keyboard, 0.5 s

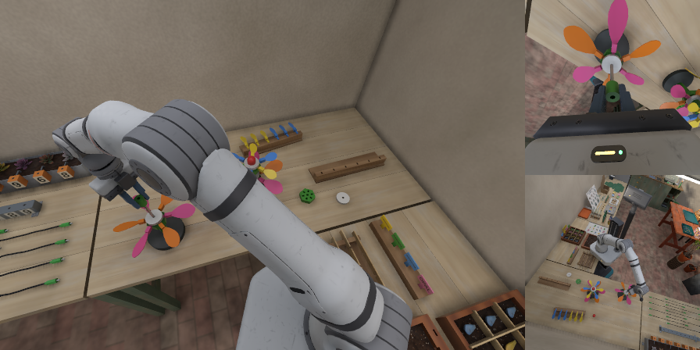R -349 567 333, 21 97 -13, 50 0 86, 23. Base. Head 11 53. Camera 801, 0 80 60, 100 0 0

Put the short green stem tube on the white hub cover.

> d1 f39 x8
